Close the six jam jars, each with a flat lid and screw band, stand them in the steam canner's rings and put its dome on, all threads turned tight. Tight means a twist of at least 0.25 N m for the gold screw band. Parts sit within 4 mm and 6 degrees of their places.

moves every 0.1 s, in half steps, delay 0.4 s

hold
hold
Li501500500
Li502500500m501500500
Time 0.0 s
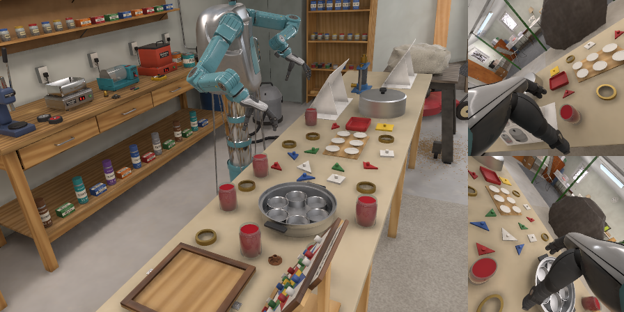C526 R512638588500600500599500489096t515488623i523605624m506606625e453600649 L573635749500600500401500511096t515512623i524395624m506394625e574575819

Lm502500500
Li502500500
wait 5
Ri501500500
Ri502500500m501500500
Rm502500500
Rm502500500
hold
Ri501500500
hold
hold
R500486500 L500486500
R500466500 L500464500
R500452500 L500438500
R500454500 L500420500
R500468500 L500424500e508454502
R500486500 L500440500
L500464500
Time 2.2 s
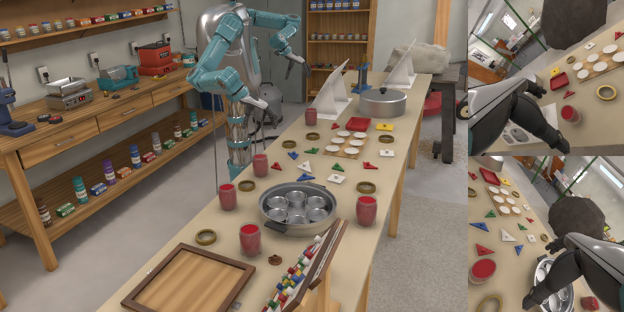C526 R512635588500600500599500489096t515488623i524605624m506606625e452599648 L573632749500600500401500511096t515512623i524395624m506394625e575573819

L500486500
hold
L500500500
hold
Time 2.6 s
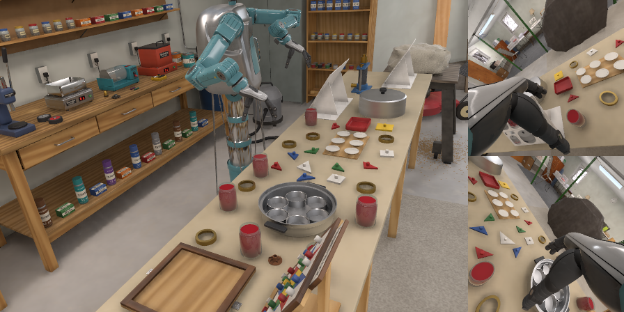C526 R512628588500600500599500489096t515488623i524605624m506606625e452597647 L573617749500600500401500511096t515512623i524395624m506394625e576565820

hold
R500506500e502510501 L500508500e500522500
R500518500e506524502 L500518500e497550501
R500530500e508538502 L502530501e497570501
R500540500e508544502 L503540499e498578499
R500550500e508550502 L500552500e496586499
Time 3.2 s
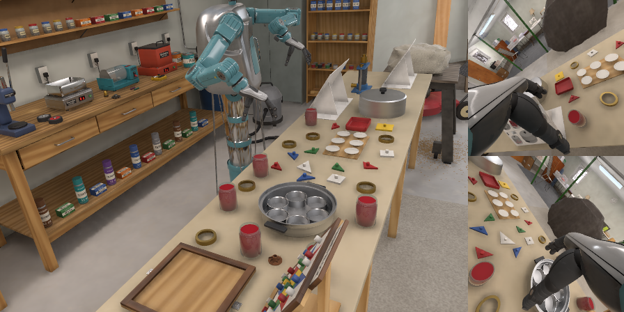C526 R512628588500600500599500489096t515488623i524605624m506606625e452597647 L573615749500600500401500511096t515512623i524395624m506394625e576564820

R500552500e508550502 L500554500e496584499
R500548500e508548502 L500548500e499574497
R500542500e506544502 L500542500e499566496
R500542500e506544502 L500542500e499564496
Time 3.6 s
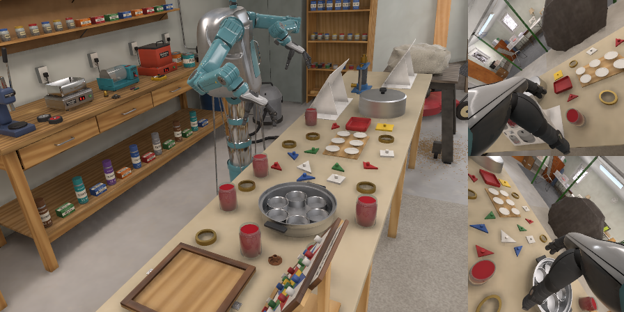C526 R512634588500600500599500489096t515488623i524605624m506606625e453604647 L573621749500600500401500511096t515512623i524395624m506394625e576577820

R500540500e506542500 L500542500e501560496
R500542500e506542500 L500542500e504554495
R502540501e506542500 L501540498e506546494
R500542500e506542502 L501542498e508540494
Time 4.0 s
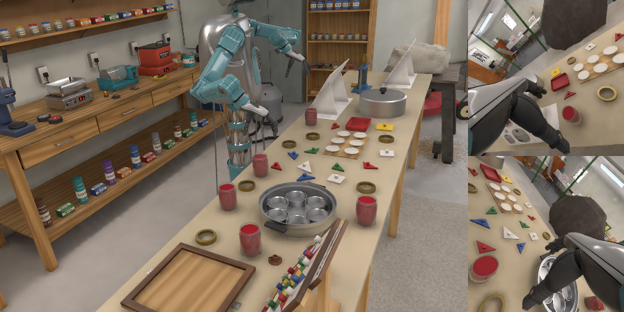C526 R512644588500600500599500489096t515488623i524605624m506606625e455614648 L573631749500600500401500511096t515512623i524395624m506394625e575593819

R500540500e506542502 L500540500e509534497
R500540500e506542502 L500540500e511532497
R500540500e506542502 L500540500e512532495
R500540500e506542502 L500540500e512532495
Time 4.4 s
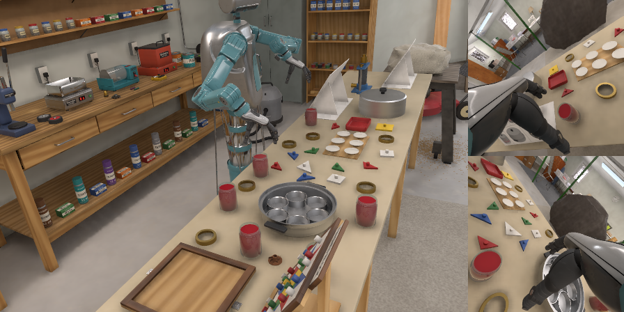C526 R512654588500600500599500489096t515488623i524605624m506606625e456625648 L573641749500600500401500511096t515512623i524395624m506394625e576606818

R500538500e506540502 L500538500e512530495
R500538500e506538502 L500538500e512530495
R500538500e506538500 L500536500e514528496
R500538500e506540502 L500538500e514528494
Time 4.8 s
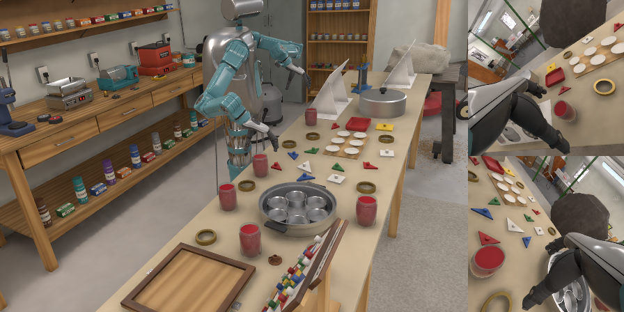C526 R512661588499600500599500489096t515488623i524605624m506606625e457632649 L573649749500600500401500511096t515512623i524395624m506394625e578612818

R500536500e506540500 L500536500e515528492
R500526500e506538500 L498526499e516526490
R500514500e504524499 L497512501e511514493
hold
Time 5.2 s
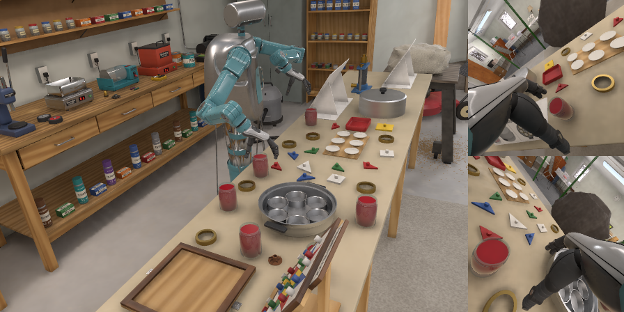C526 R512670588500600500599500489096t515488623i524605624m506606625e459642649 L573658749500600500401500511096t515512623i524395624m506394625e581619816

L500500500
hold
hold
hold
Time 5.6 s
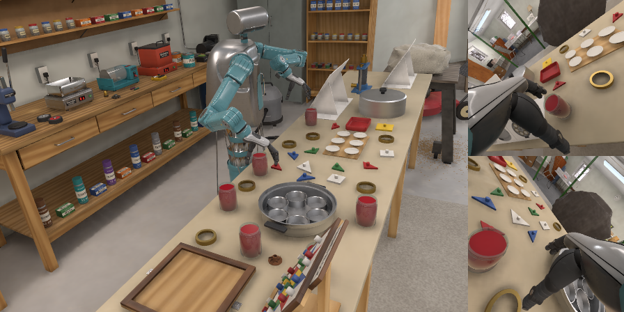C526 R512675588500600500599500489096t515488623i524605624m506606625e459648649 L573662749500600500401500511096t515512623i524395624m506394625e584623815

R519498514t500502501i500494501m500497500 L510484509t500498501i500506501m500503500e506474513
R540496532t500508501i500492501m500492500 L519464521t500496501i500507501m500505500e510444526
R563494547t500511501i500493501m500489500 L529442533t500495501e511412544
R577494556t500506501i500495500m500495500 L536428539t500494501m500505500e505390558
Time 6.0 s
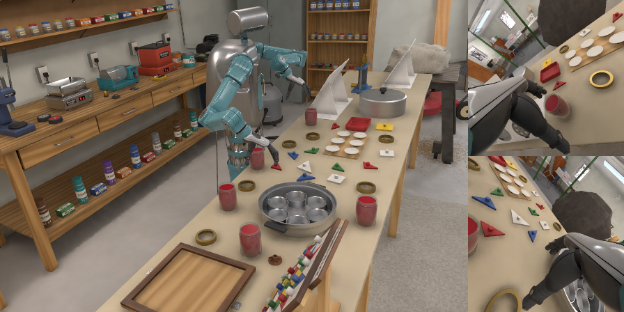C526 R512675588500600500599500489096t515488623i524605624m506606625e459648649 L573662749500600500401500511096t515512623i524395624m506394625e583622815

R585492563t500503501m500496500 L538418544t500495501i500502500m500502500e493380567
R588492566 L540416544t500488503i500506501m500505501e481380574
R590492567 L542416547t500499500i500501500m500501500e474414574
R590492567t500499499 L544414546t500495501i500503501m500505500e473444571
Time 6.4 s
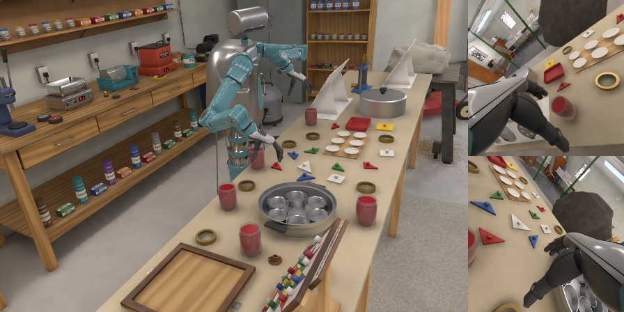C526 R519674594499600500599501489090t515493624i524598625m506599625e460649650 L576655753500600500401500511095t515509624i524401625m506398625e585612820

R588492566t500502499 L547418551t500507498i500496499m500499499
R588492566t500501500i500498500m500498500 L550426554t500502500i500499500m500501500
R588490566t500508501i500495501m500494500 L556438560t500504499i500497499m500498500
R590492567t500501500i500499500m500499500 L561452566
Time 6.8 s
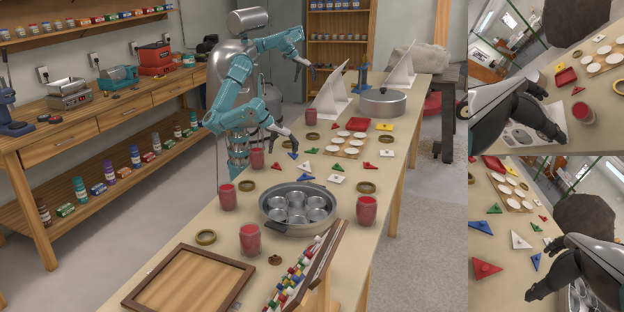C526 R537672607499600499599501489083t515497625i524595625m506596625e464652650 L584638762500600500401500511081t515499626i524405626m506402626e582589835

R591492565i500502500m500501500 L565468573
R589492564 L569482574
R585492563 L569494574
R578492558 L562500568
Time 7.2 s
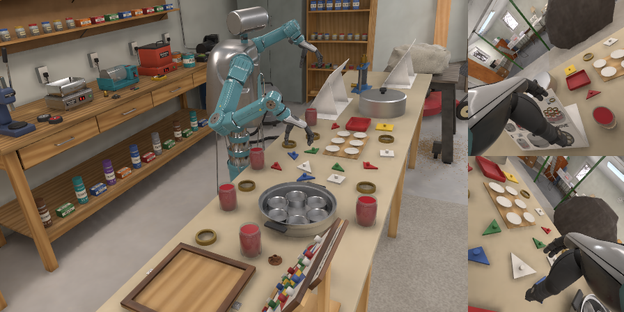C526 R556671621499600499599501489079t515499625i524593626m506594625e472652645 L595623773500600500401500511086t515504625i524403626m506403625e576584849

R561494545e556492489 L548502553e480510531
R543496530 L533500536
R522498516 L515498518
L504500506
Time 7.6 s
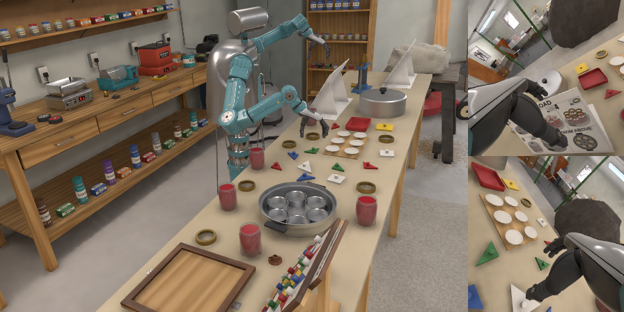C526 R574669635499600499599501489080t515499625i524595626m506594625e485649639 L609618789500600500401500511088t515505625i524402625m506402625e570588861

hold
hold
B500499498
B500497491
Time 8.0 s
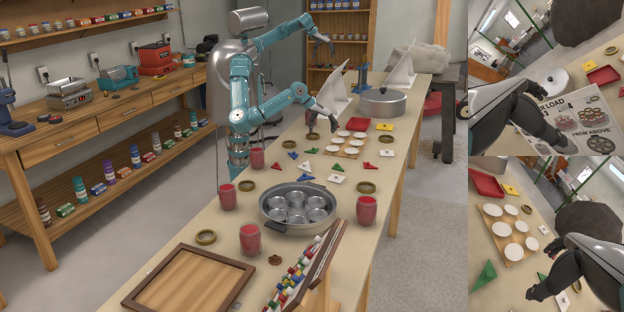C526 R584668642500600499599500489080t515499625i524595626m506594625e494647637 L616618797500600500401500511088t515505625i524402625m506402625e567589866

B500494481
B499491470
B499487460
B499484452
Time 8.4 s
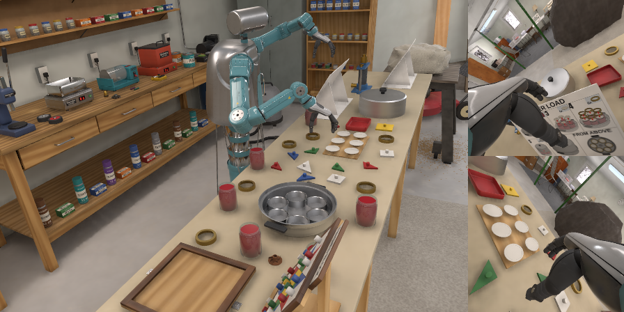C526 R584668642500600500599500489080t515499625i524595626m506594625e494647637 L616618797500600500401500511088t515505625i524402625m506402625e567590866

B499482444
B499480437
B498478431
B498477427
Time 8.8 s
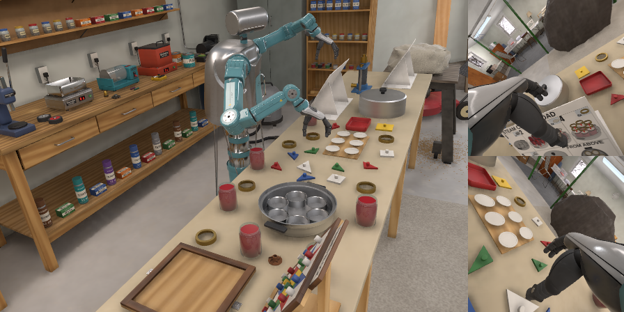C526 R573668630500600500598500480080t515499625i524595626m506594625e482647633 L618618782500600500402500520088t515505625i524402625m506402625e575590855

B498476424
B497475422
B497475421
B498476422
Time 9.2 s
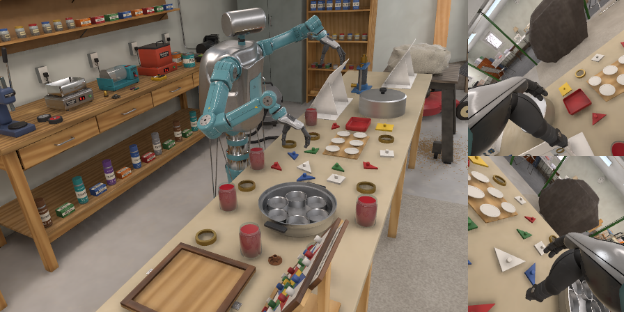C526 R545668608500600500593500462080t515499625i524595626m506594625e456648627 L618618748500600500407500538088t515505625i524402625m506402625e589590828

B498476424
B498477428
B498478432
B498480438
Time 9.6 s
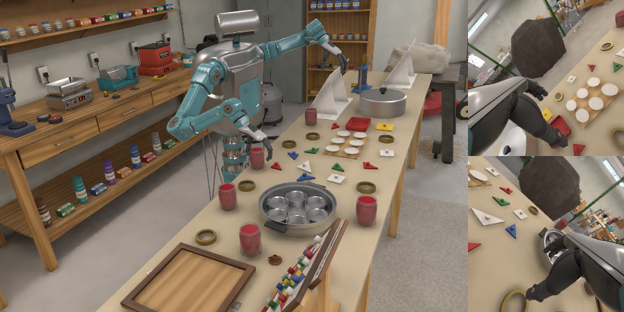C526 R498668586500600500579500439080t515499625i524595626m506594625e415648629 L606618701500600500421500561088t515505625i524402625m506402625e601589782

B499483445
B499486453
B499488462
B499491472
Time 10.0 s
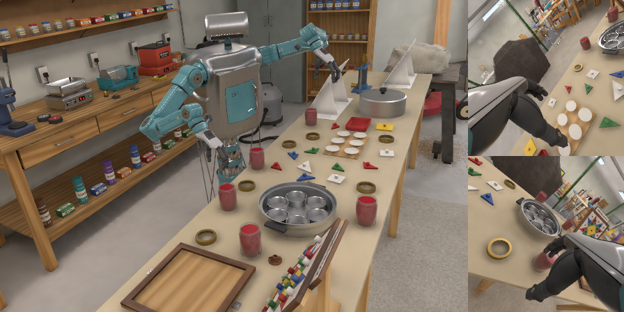C526 R462668578500600500566500425080t515499625i524595626m506594625e392648635 L591618671500600500434500575088t515505625i524402625m506402625e601589755

B500494482
B500497492
hold
hold
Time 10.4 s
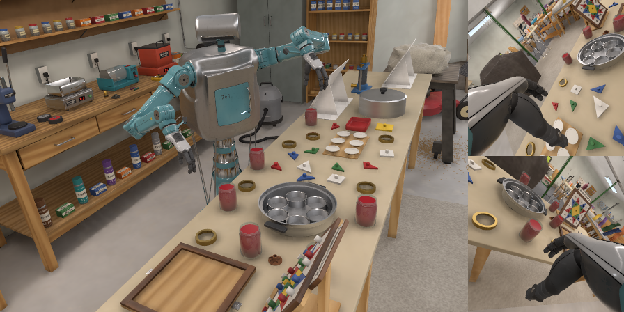C526 R434668577500600500554500416080t515499625i524595626m506594625e374648644 L575618650500600500446500584088t515505625i524402625m506402625e598589732

hold
hold
hold
B497507500
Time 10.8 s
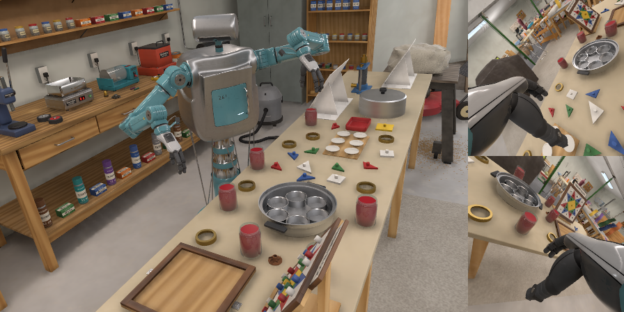C526 R428668578500600500551500414080t515499625i524595626m506594625e369648647 L571618645500600500449500586088t515505625i524402625m506402625e596589727

B491519501
B486531501
B485535501
B488528500
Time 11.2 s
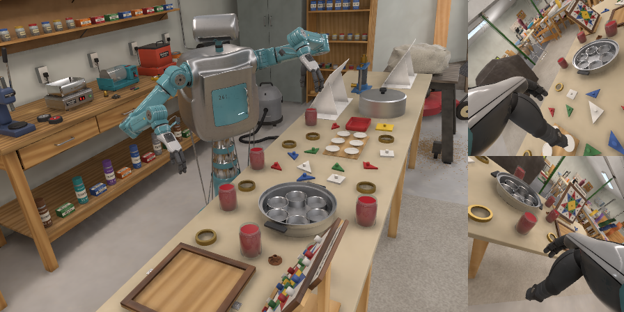C526 R428668578500600500551500414080t515499625i524595626m506594625e370647647 L571618646500600500449500586088t515505625i524402625m506402625e597590728

B494513500
hold
hold
hold
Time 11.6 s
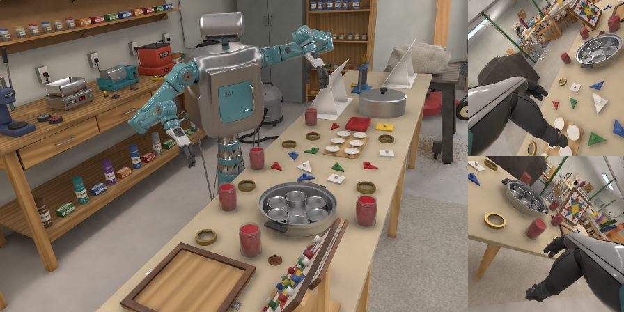C526 R437667590500600499552500414080t515499625i524595626m506594625e377647656 L580618658500600500448500586088t515505625i524402625m506402625e603589737

hold
hold
hold
R523502501 L520514504500496500500
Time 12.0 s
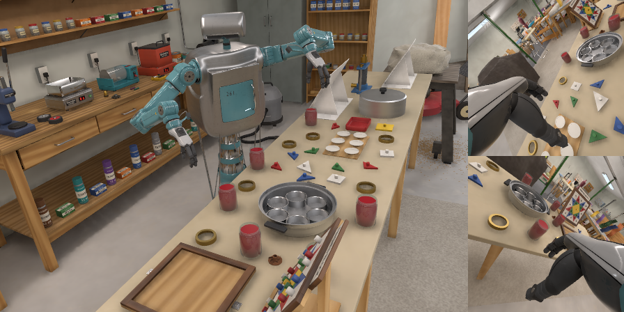C526 R437668590500600500551500414080t515499625i524595626m506594625e379647659 L580618659500600500449500586088t515505625i524402625m506402625e606590740

R549506503 L544530512500490500500
R577508503 L567546519500484500500
R594510503 L581554522500480500500
R599512504 L588562522500480500500
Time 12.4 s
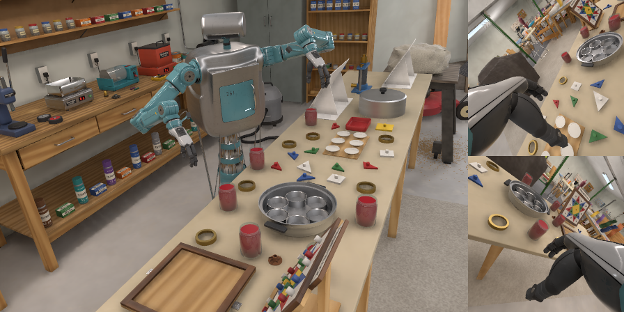C526 R438668590500600500551500414080t515499625i524595626m506594625e379647659 L581618659500600500448500586088t515505625i524402625m506402625e605590740

R597512506 L591564523500478500500
R577508503 L593564525500478500500
R554504503 L593564525500478500500e502518539
R527504502 L593564525499478497500
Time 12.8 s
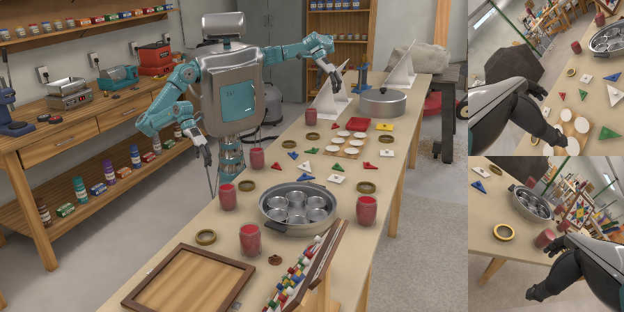C526 R454670591499600500551500414080t515499625i524595626m506594625e386649652 L595628663500600500438500579088t515505625i524402625m506402625e608595747

L593560525499478497500
R500500500 L593564525500478500500
L591562525500478500500
L591562525500478500500
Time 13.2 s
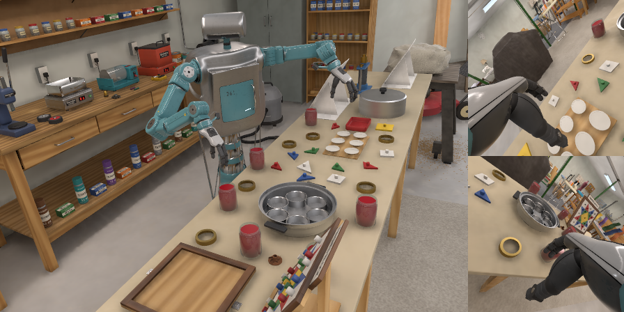C526 R469671592500600500551500414080t515499625i524595626m506594625e399653646 L614641668499600501427499568088t515505625i524402625m506402625e609601756

L591562525499478497500
L593564524499478497500
L593564524498478499500
L591562523500478500500e500516475
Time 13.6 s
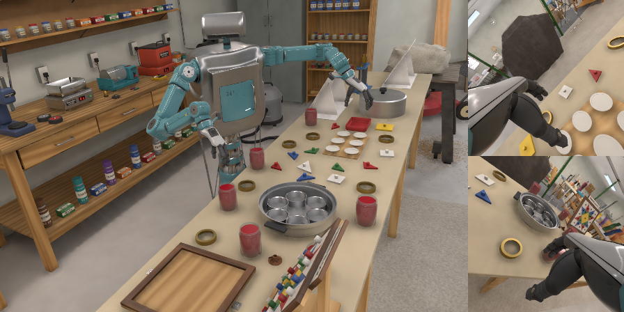C526 R469672592500600500551500414080t515499625i524595626m506594625e399654646 L634654673499600501417499556088t515505625i524402625m506402625e609605760

L591562523501478498500e498516466
L589562522499478497500
L586564521499480497500
L566564517499484497500
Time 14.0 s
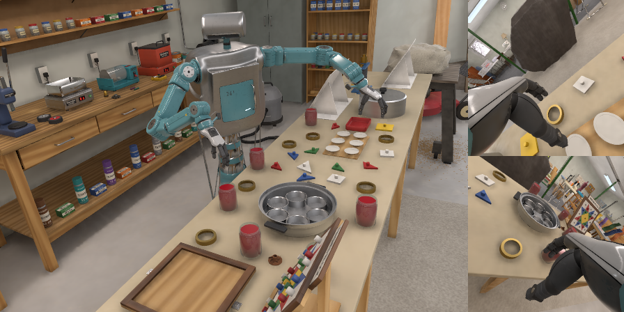C526 R469672592500600500551500414080t515499625i524595626m506594625e399654646 L653668678499600500409499542088t515505625i524402625m506402625e609610759

L543564510501490498500
L522558503501494498500
L507546498
L501526498
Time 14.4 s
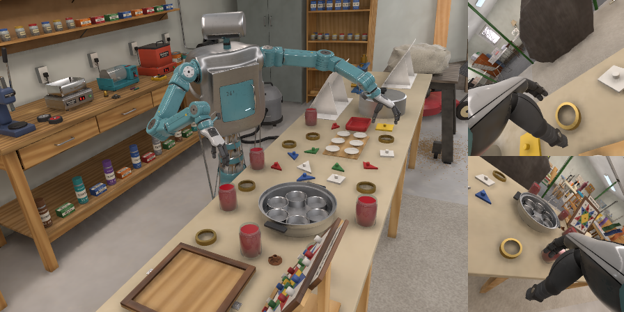C526 R469672592500600500551500414080t515499625i524595626m506594625e399654646 L671681683500600500404500528088t515505625i524402625m506402625e608614750

L500510500
hold
hold
hold
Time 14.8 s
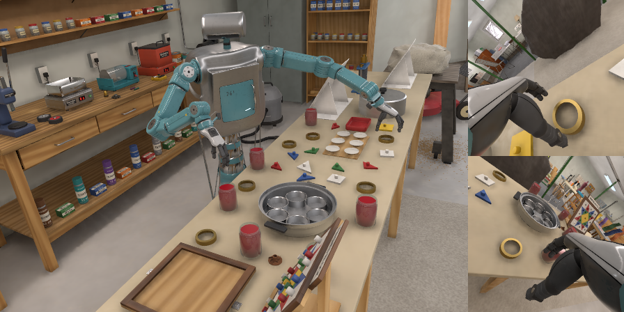C526 R469672592500600500551500414080t515499625i524595626m506594625e399654646 L676692684500600501403500524088t515505625i524402625m506402625e606621743

hold
L491506489499500502500
L484512478
L484518478
L489520488
L495522496
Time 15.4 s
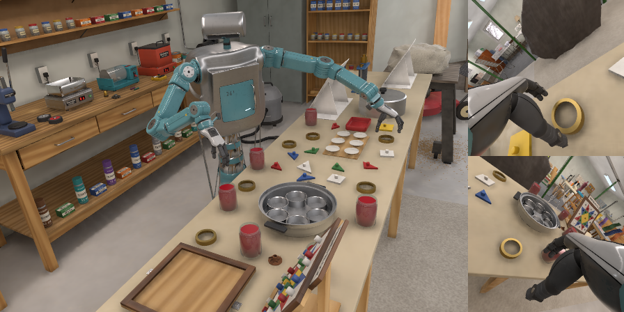C526 R469672592500600500551500414080t515499625i524595626m506594625e399654646 L676693684500600500403500524088t515505625i524402625m506402625e605622742

L499522497
hold
L500504500
hold
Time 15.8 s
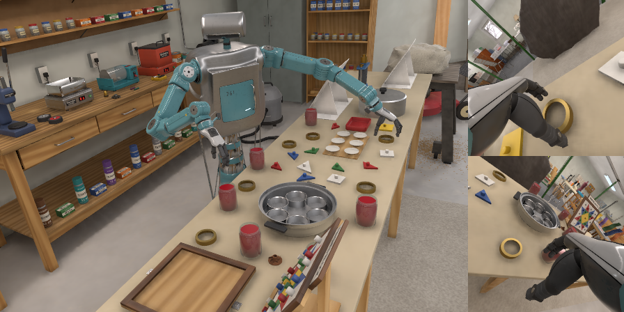C526 R469672592500600500551500414080t515499625i524595626m506594625e399654646 L673696681499600500403499524088t515505625i524402625m506402625e604623739

hold
hold
L500504500
L500506500
L500506500498500499500
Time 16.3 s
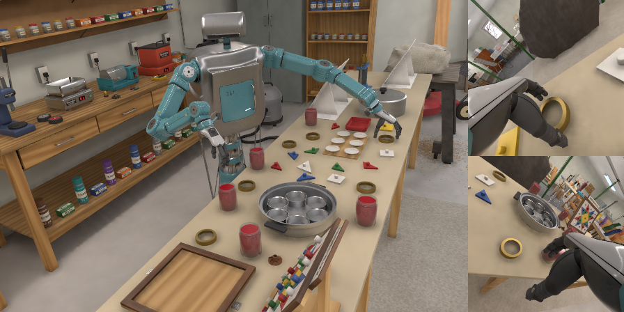C526 R469672592500600500551500414080t515499625i524595626m506594625e399654646 L673699680500600500403500524088t515505625i524402625m506402625e604625738

L500506500
L500506500
L500506500
L500506500
L500506500
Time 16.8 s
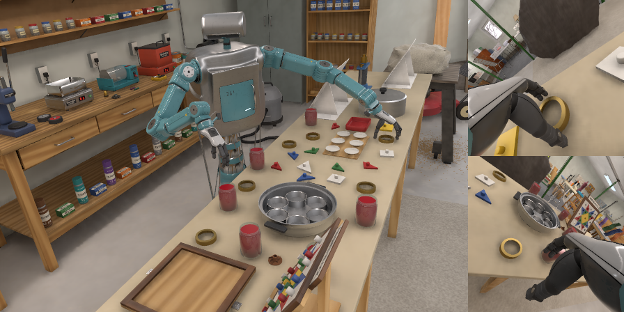C526 R469672592500600500551500414080t515499625i524595626m506594625e399654646 L673700680500600500403500524088t515505625i524402625m506402625e603626738

L500506500
L500506500
L500508500
L500500500m501499500
